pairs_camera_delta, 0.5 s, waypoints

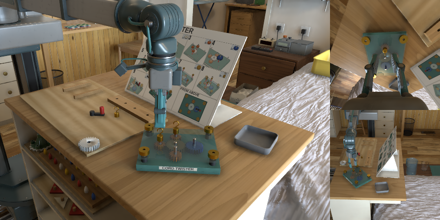R -11 18 682, -2 89 45, 5 -45 89, 34. Base. Camera 430, 2 -90 -44

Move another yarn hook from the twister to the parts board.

position x=-1 y=+44 z=+22 | base forward=+0 left=+0 turn_left=+0.0
